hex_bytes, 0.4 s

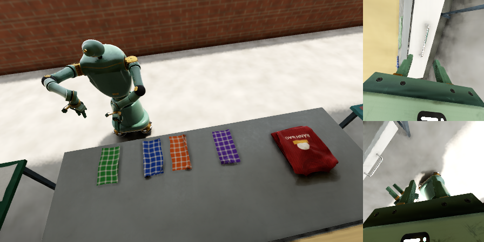R -792 987 864, -14 99 4, -92 -15 36, 41. L -590 1194 875, 13 35 -93, -5 94 34, 53. Base. Camera 1955, -3 78 62, 100 4 0

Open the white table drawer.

800800800800800800A048108159788837F98148D4800800800
